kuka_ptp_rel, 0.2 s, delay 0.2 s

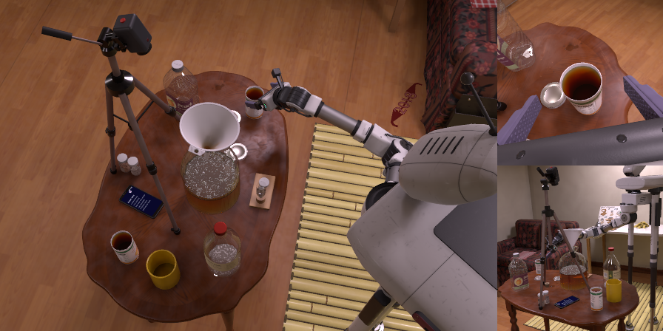R joints 69 63 -82 96 -138 54 27, 899 -178 143, 77 1 -64, 2 -100 2, 110. Torso joints 670. Base. Camera 45 622 1639, 38 -33 -86, -65 -76 0

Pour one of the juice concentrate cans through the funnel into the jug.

PTP_REL {A1 -2.01, A2 -1.19, A3 -0.31, A4 -4.43, A5 -0.63, A6 -3.01, A7 -1.09}
